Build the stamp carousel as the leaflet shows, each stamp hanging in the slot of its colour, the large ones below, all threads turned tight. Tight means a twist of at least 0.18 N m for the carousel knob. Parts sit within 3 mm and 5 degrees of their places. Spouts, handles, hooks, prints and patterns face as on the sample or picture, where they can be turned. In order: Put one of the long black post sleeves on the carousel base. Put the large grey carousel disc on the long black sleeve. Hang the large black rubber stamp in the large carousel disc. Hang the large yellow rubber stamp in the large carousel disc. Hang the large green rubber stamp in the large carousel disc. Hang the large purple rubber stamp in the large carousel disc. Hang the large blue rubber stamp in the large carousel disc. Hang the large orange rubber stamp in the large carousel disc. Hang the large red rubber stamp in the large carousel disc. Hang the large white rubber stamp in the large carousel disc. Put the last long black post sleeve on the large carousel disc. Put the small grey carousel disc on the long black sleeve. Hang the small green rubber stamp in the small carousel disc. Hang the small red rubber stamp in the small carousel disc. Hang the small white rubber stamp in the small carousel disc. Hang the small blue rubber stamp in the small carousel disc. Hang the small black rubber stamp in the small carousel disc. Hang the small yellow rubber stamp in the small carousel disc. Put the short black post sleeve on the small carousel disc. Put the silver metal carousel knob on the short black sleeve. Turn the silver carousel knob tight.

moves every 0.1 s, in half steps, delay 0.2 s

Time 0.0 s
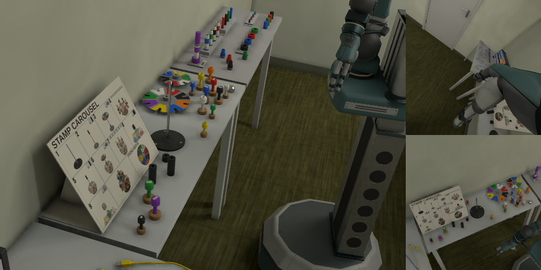C534 R618666587501600500451500413096t515488623i521606624m504606625e668588689

hold
Rm500498500
Ri498500500m500481499
Ri496500500m500456485
Ri495500500m501446462
Rm502460457
Ri498500500m502484470
Rm501496488
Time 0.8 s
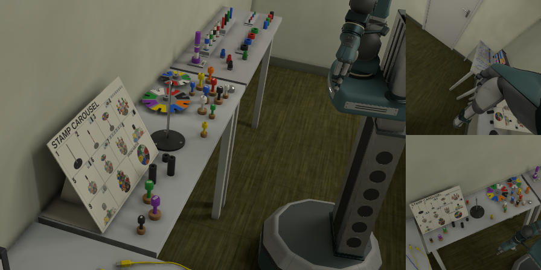C534 R618666587501600500452500413073t515488623i516604624m505548590e668588689

Rm500499494
Rt500501500i500499500m500500495
R486504503500504500500t500512501i500489501
R467512508498512498500t500513501i500487501
R448518516495522497500t500514501i500486501
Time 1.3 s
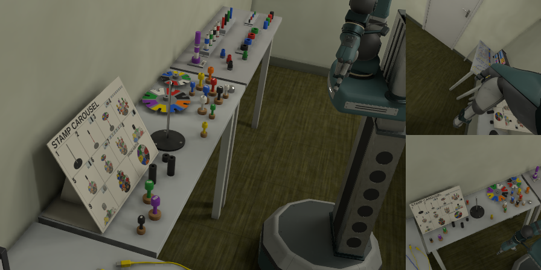C534 R617666587501600500451500413066t515492624i516601625m506544574e668588688

R435520524493530495500t500513500i500486500
R431520533491536494500t500513500i500487500
R432518541491538494500t500513500i500488500
R432516549491538496500t500511500i500488500
R433514555491536496500t500509500i500490500
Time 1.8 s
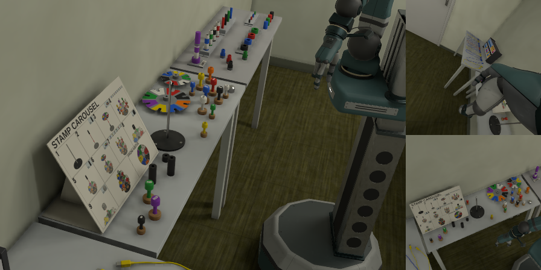C534 R602671593505600493429498429033t515513624i516578625m506544574e669587684

R436512559491536496500t500508500i500495500
R437510563491538496500t500502499i500496499
R437510567491538498500t501516496i502482495m500500498
R438508571491538498500t500506499i500494499m500499500
R439506575491538498500t501516496i501486496m500500498
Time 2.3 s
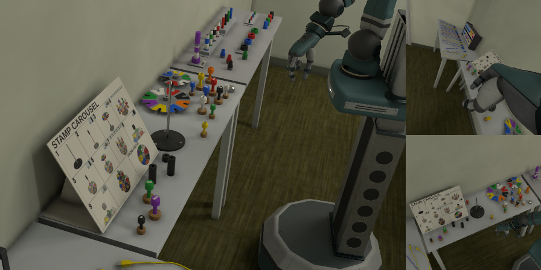C534 R586674607505598482410497457013t515526623i516564624m506544573e671587682

R441506576492538500500t499494502i498510503m500500501
R445504577490538500500
R446500579490538500500
R448498581490538500500t500496501
R450498583490538500500i500501500
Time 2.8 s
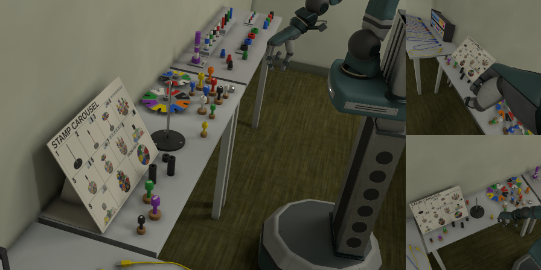C534 R572675625499596472401496490014t515527624i515567626m506544574e672587679

R453498584490538500500
R455498586490538500500
R457500585488538502500
R459504587488536502500
R463512586488536502500
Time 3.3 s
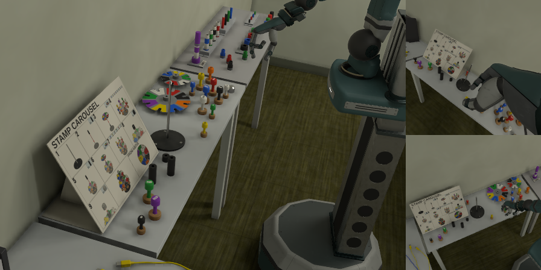C534 R560675644489593464403497524016t515525625i515568626m506544574e671587676

R465518586489536504500
R468530589489536504500
R470542591489536504500
R475546582491530504500
R482540565496522503500
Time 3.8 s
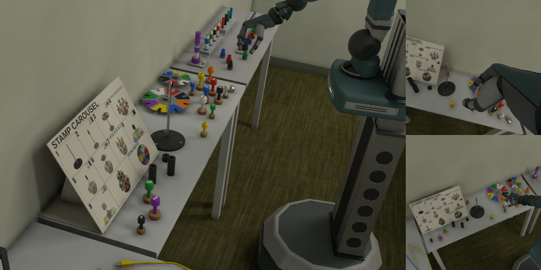C534 R551681665474588460415500553016t515525625i515568626m506544574e663586674

R489526541498512500500
hold
R500502508
hold
hold
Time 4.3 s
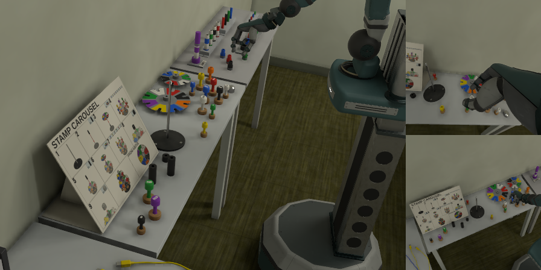C534 R548687674469587460421501562016t515525625i515568626m506544574e656586674

hold
B501500501
B505500509
B512500524
B519501541
B526501555
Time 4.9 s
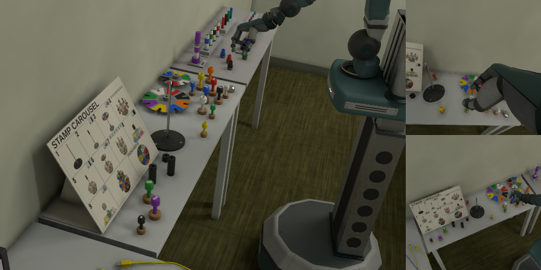C534 R547686672470587460420500561016t515525625i515568626m506544574e654586674

R500500498 B532502564
B535502570
R498500498 B537502574
B536502572
B533502568
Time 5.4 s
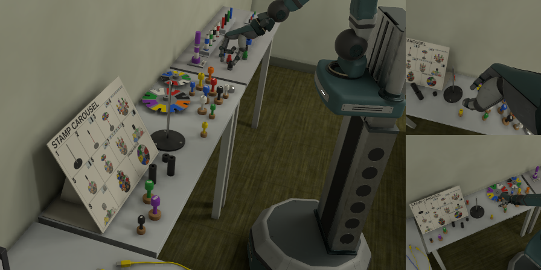C534 R535687645479587454409501542016t515525625i515568626m506544574e638586669

B528502559
B523501545
B516501530
R501500502 B508500515
R501500502
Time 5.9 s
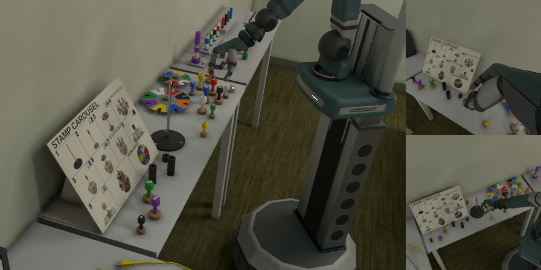C534 R528687616490587451402501522016t515525625i515568626m506544574e625586663

hold
hold
hold
hold
hold
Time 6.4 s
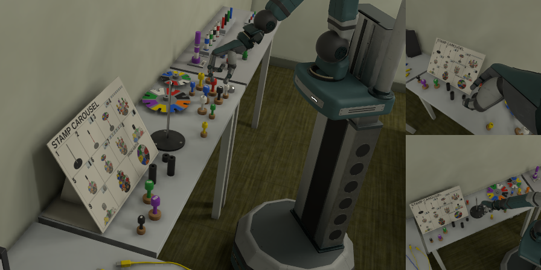C534 R528687614490587451402500520016t515525625i515568626m506544574e625586663

R486516492t500492500i500508500
R470534481500498500500
R451554467t500494500
R439566460500496500500
R431572456
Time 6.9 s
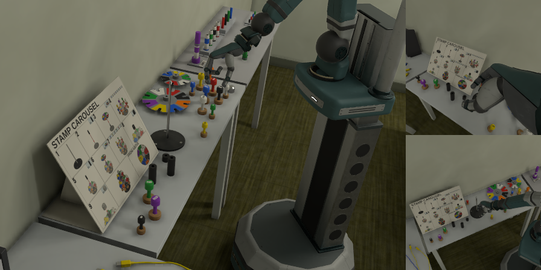C534 R524691612491587451402501519026t515519625i515575626m506544574e614587658

R430574455499496502500
R431574456
R433574456499498502500
R431576456499498502500
R429574457499498502500
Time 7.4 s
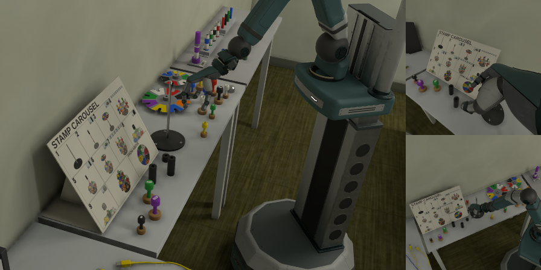C534 R507710600492587451401501516027t515518625i515576626m506544574e588599646

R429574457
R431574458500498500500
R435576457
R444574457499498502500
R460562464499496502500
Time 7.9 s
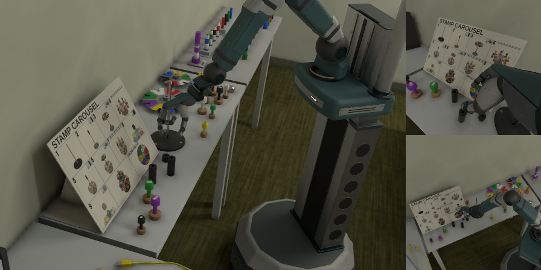C534 R489730588494587451401501514027t515518625i515576626m506544574e568618635

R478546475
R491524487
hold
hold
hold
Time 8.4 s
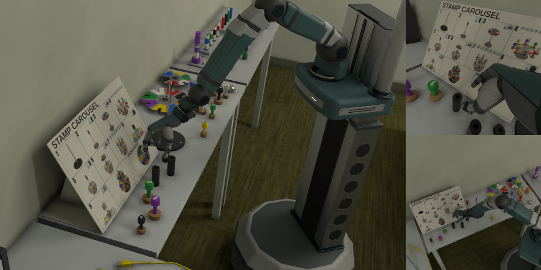C534 R482742581494587451401500512027t515518625i515576626m506544574e562629631

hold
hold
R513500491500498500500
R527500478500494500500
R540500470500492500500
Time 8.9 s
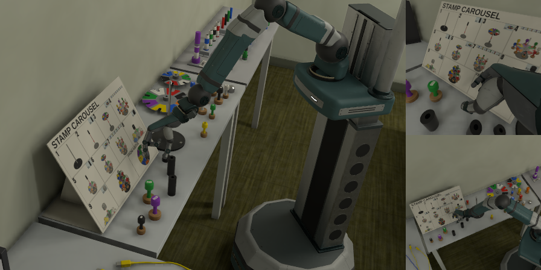C534 R482742581494587450401500512027t515518625i515576626m506544574e563628631

R545500465500490500500
R545496465500490500500
R543494464500490500500
R531502469
R519510476500496500500
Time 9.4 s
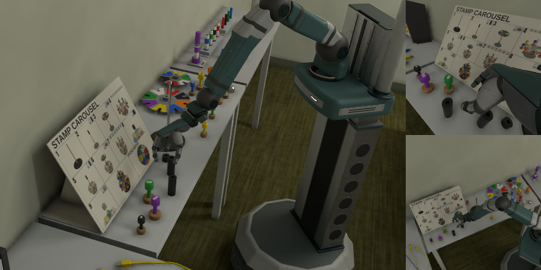C534 R492741573498587450400500505027t515518625i515576626m506544574e567626627

R508510488500498500500
hold
hold
hold
R501512490500498500500t500506500i500494500
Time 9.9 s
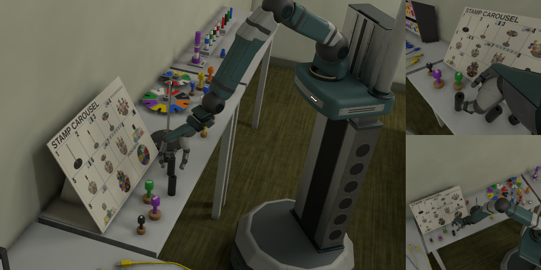C534 R496743569499587450400500502027t515518625i515576626m506544574e567627625

R503524482
R504532478500496500500t500506500i500494500
R504532478t500505500i500494500
R503530482500498500500t500505500i500494500
R502524486500498500500t500505500i500494500
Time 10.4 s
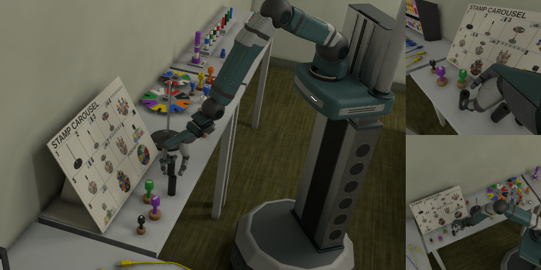C534 R497749565500587450400500499017t515525625i515569626m506544574e566632622

Rt500505500i500494500
R499504498t500501500i500498500
Rt500504498i500495498
R500502500t500509497i501491497m500500497
R502496501t501512497i502489497
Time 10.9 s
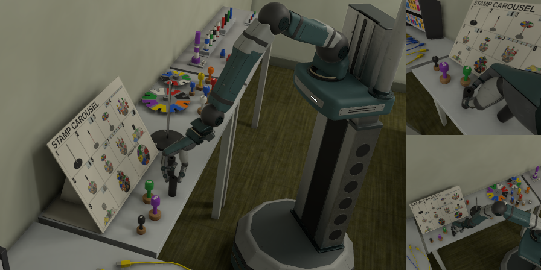C534 R497752563501587450400500498011t515528625i515564626m506544574e565635620

R500476506m500500497
R498452514500502500500m500500497
R497428534500506500500m500500497
R495414555500508500500m500500497
R493410569500510500500
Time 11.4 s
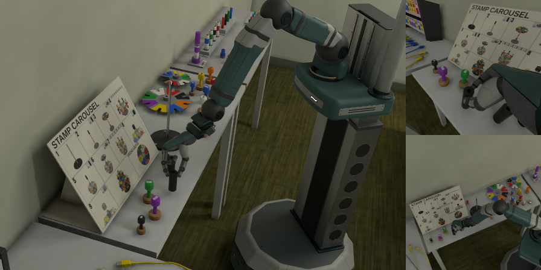C534 R497743567500587450400500500010t515529624i516563626m506544569e568627624

R493414575500512500500m500500497
R492420581500514500500
R491424585500514500500m500500497
R490426587501514498500
R491426589501516498500
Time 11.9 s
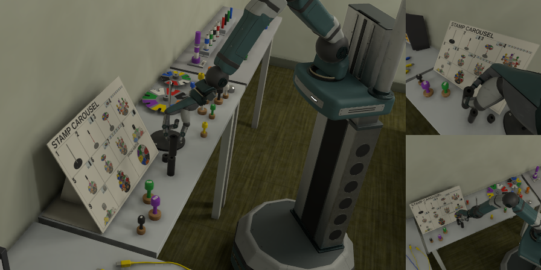C534 R494721586494586450401500512010t515529624i516563626m507544565e576609637

R491430591500516500500m500501498
R490432593500516500500
R490434595500518500500
R489436597500518500500
R489438599501518498500
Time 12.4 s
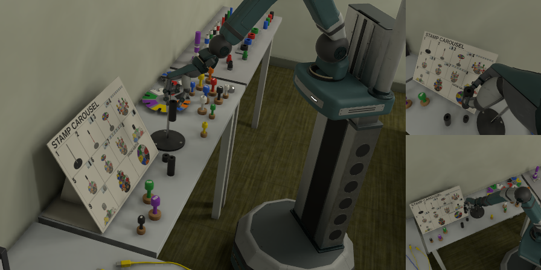C534 R492703609486586451404500526010t515529624i516563626m507545562e588598650

R489440597501518498500
R491442591500518500500
R494446581502516501500
R494468559502510501500
R494490536500506500500
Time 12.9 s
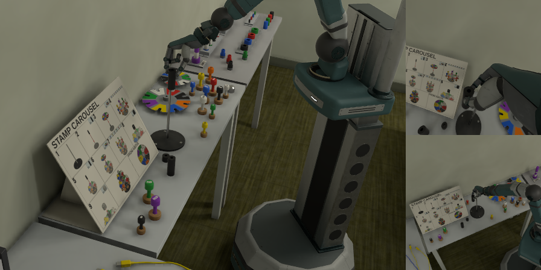C534 R490688633479586454409500541010t515529624i516563626m507545562e598592659

R497502518
R500502508500502500500
hold
hold
hold
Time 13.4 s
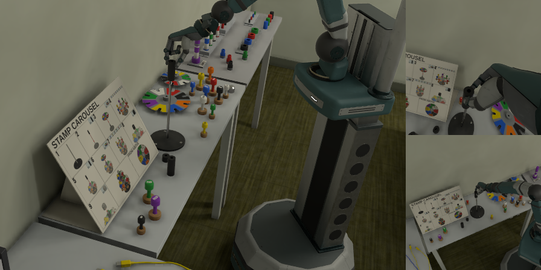C534 R489686638477586455410500544010t515529624i516563626m507545562e599591660

R499504502
R501508504
R501510504
R499510502
R499510502499500502500
R500508500
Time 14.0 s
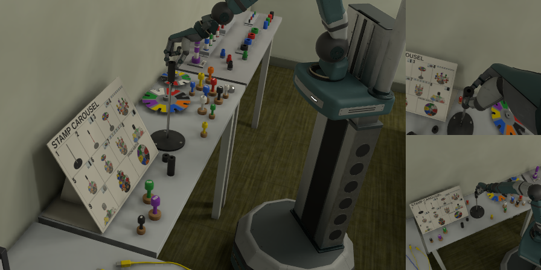C534 R489688638477587455411500545010t515529624i516563626m507545562e598592660

R500506500
hold
hold
hold
R502520501
R502542501
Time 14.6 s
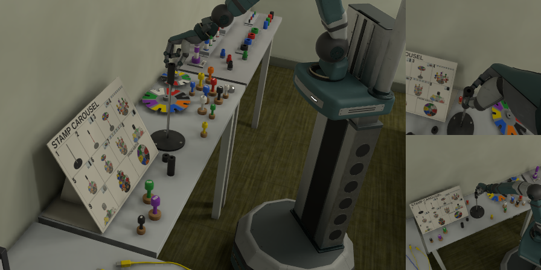C534 R489690638477586455411499545010t515529624i516563626m507545562e597592660

R500564500
R498574499
R500578500
R500580500
R499580502
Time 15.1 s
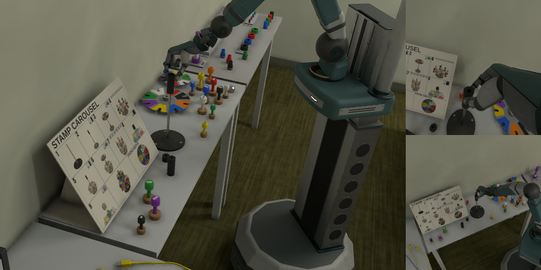C534 R489703638477586455411499545010t515529624i516563626m507545562e587597659

R499580502
R500580500
R502578501
R502578501
R499580502
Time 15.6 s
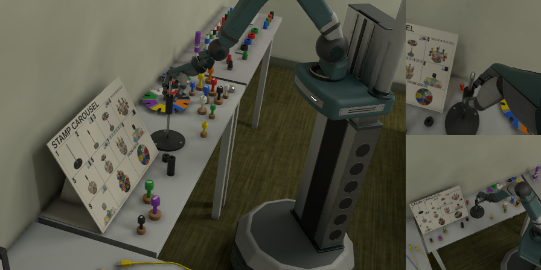C534 R489725638477586455411499545010t515529624i516563626m507545562e573607657

R499580502
R499574502
R502558501
R500538500
R500518500
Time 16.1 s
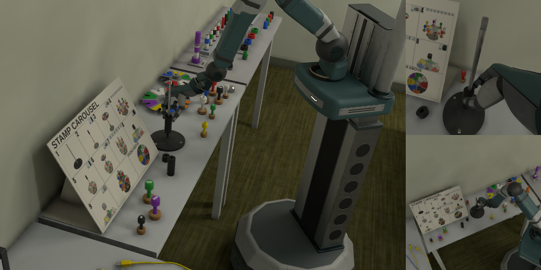C534 R489745638477586455411499545010t515529624i516563626m507545562e561620656

hold
hold
Rt501507498i500492497
R499498502t500502499i500497499
R500496500t500499500i500501500
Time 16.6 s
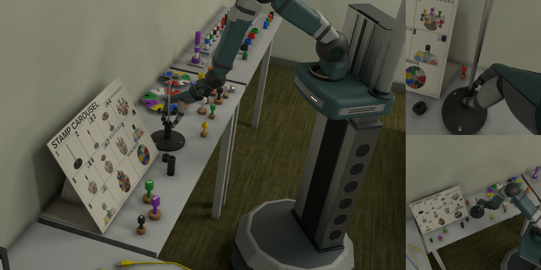C534 R489748638477586455411499545010t515529624i515563626m507545562e559622655

R500496500t500497500i501503500
R501492502t500497500i501504500
R502488507i500503500
R505478512500502500500t500499500i500503500m500499503
R507470519500504500500i499501500m500499506
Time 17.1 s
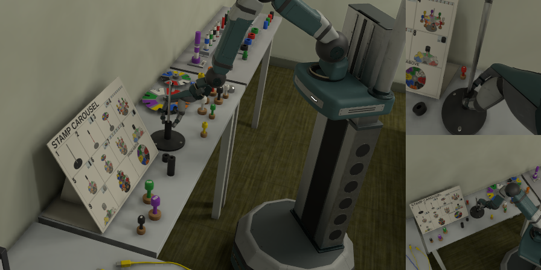C534 R489746639477586455411499545016t515525624i516568626m507545562e560621656

R497464526502504499500m500500507
R483466532503504497500m500500506
R458470530505502497500m500500502
R437470524507498496500m500500502
R423462507512492495500m500500502
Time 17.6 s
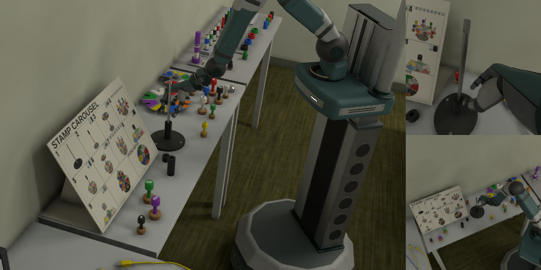C534 R486738645476587458412499548017t515525624i515569626m507544570e564615659

R415454491512486493500
R420456473512482493500m500500502
R424462460512482495500m500500502
R429468449509482496500
R433470444507484498500
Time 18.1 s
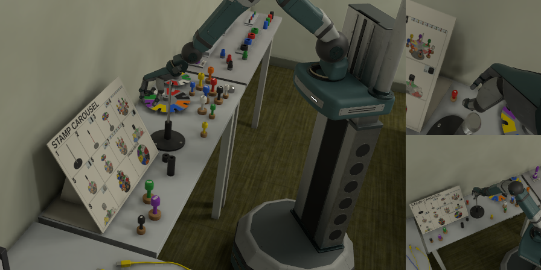C534 R466728642486593465407500537016t515525624i515569626m507544573e563618658

R448482448504488499500
R467496462502494501500
R485502479
R496500493499500502500
hold
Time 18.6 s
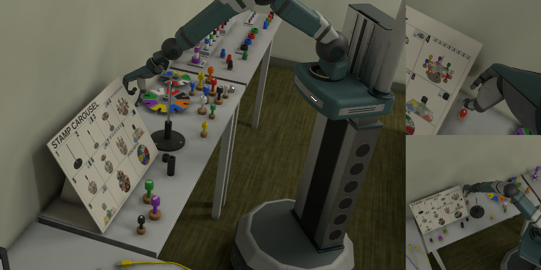C534 R455725631491594467404500528016t515525624i515569626m507544574e558624654

hold
R498500493500498500500
R494500484
R493500479500496500500
R493500479
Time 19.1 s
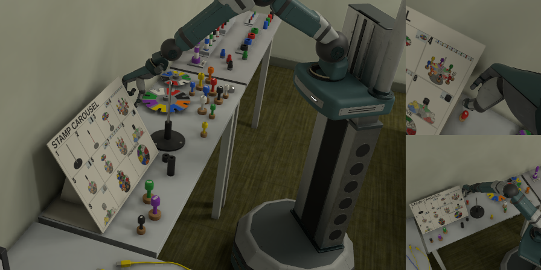C534 R454725629491594467404500527016t515525624i515569626m507544574e558625653

R495500480500498500500
R493500479500498500500
R493500479500496500500
R495502482t501501500
R497500489t502501500
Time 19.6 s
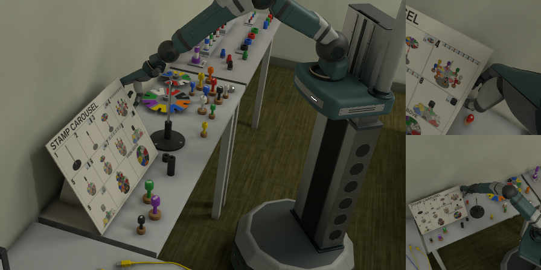C534 R452725624492594467403500524016t514525624i515569626m507544574e557627651

hold
hold
hold
hold
Rt502500501
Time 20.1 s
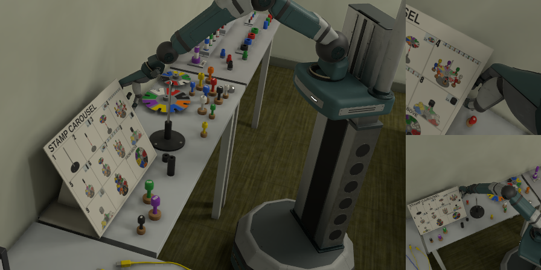C534 R452725623492594467403500523016t515525624i515569626m507544574e557627650

R503498505t502492501i500507500
R512490516502500501500t501490500
R526484524504498499500
R545484517508490500500t499497500
R560490502515482500500t499500500
R565492485519474499500
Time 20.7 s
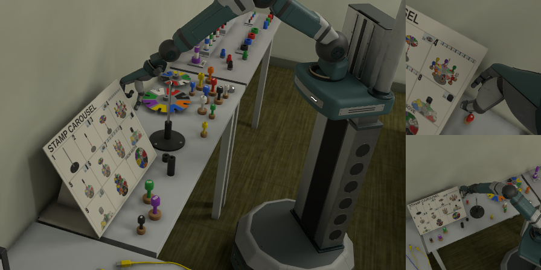C534 R456723626492595469403499522028t516516625i515576626m507544574e560622652

R561496474519470499500
R554504463519468499500
R547516457519468499500
R545534452517468499500
R547550451517468499500
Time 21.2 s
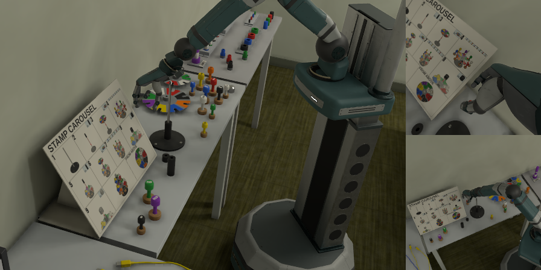C534 R471722621498599484400497498028t516517625i515576626m507544574e567615649

R551568450515470500500
R552580455512472501500
R550586462510476501500
R544584471508482500500
R528570481504490499500
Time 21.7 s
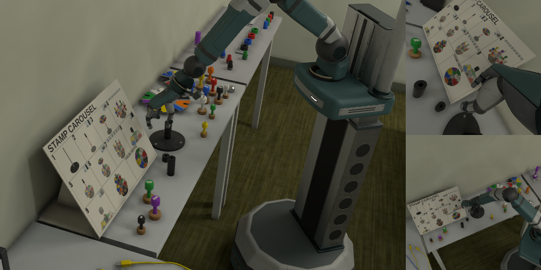C534 R484739610500600497404499471028t516517625i515576626m507544574e564620641

R515548490
R505524495500498500500
hold
hold
R500514500t499503500i500497500
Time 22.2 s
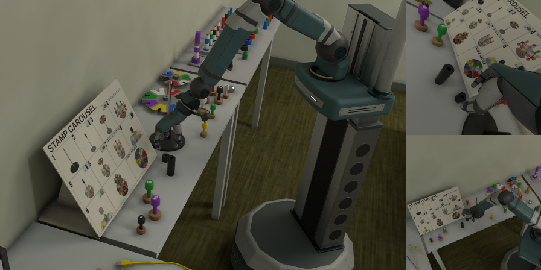C534 R489752607500600500407500464028t516517625i515576626m507544574e561626638

R500528500t499506500i500494500
R500538500t500506500
R500538500t500505500i500494500
R500532500t500505500i500494500
R499526502t500505500i500494500
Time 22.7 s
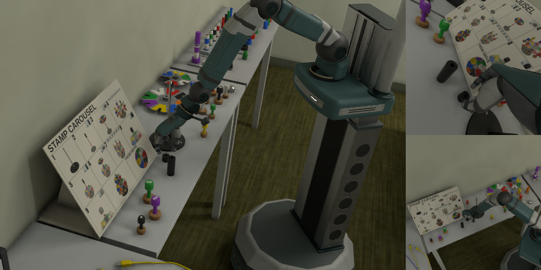C534 R489758607500600500407500464020t515522625i515570626m507544574e558631637

R499516502t500505500i500494500
Rt500505500i500494500
Rt500503499i500496499
Rt500507498i501493498m500500498
R500498500t501511497i502490497m500500497
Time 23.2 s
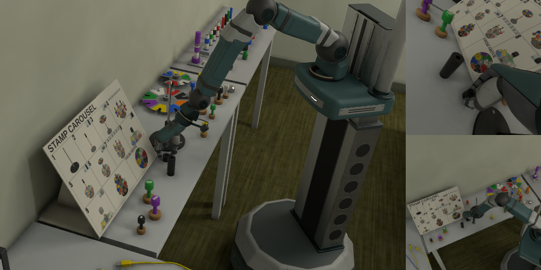C534 R489762607500600500407500464012t515527625i515564626m507544574e557634637

R501484496m500500497
R504472493t502512497i502489497m500500497
R508482488500498500500t501510498i501490497m500500497
R511500482500496500500t501507499i500493498m500500497
R511510482500496500500t501506499i500494499m500500497
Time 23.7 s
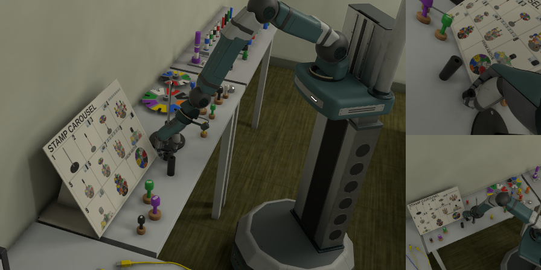C534 R490759606500600500407500464010t515528624i516563626m507544570e559631636

R511512484500496500500m500500497
R507514491m500500499
R503514497i501494498
R501510498
hold
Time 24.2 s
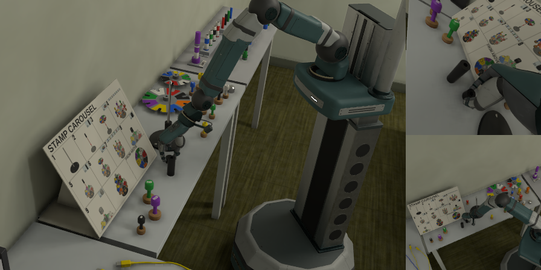C534 R492761602500600500408500461011t515528625i515563626m507544566e558633634

hold
hold
Rt501505499i501496499
Rt500502500i500499500
R500498500t500499500i500501500
R500494500t500497500i500503500
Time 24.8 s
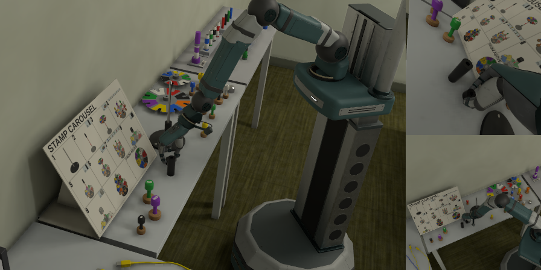C534 R492762602500600500408500461012t515527625i515564626m507544566e558633634

R498478501t500495500i500505500
R493460502t501491500i500510500m500499503
R473442509501504498500t501494500i500508500m500498504
R450430515499510496500t500497499m499500506
R432424527497514495500i500501500
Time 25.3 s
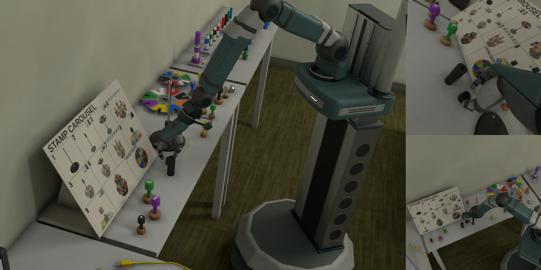C534 R490755603500600500408500462024t515519625i515573626m507543569e560629636

R431424539498516493500m500501503
R444418553498518491500
R457418563498520491500m500500501
R466430567498520491500
R468452568498520491500
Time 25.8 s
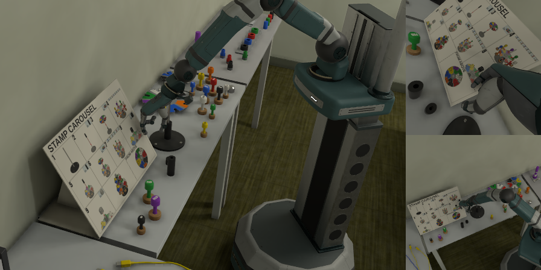C534 R475734613507600498403506477025t515519624i515575626m506544574e562622644

R459488563496520491500t500501500
R446518558496520491500
R439548560496520491500
R441560562496520491500
R457558550498516493500
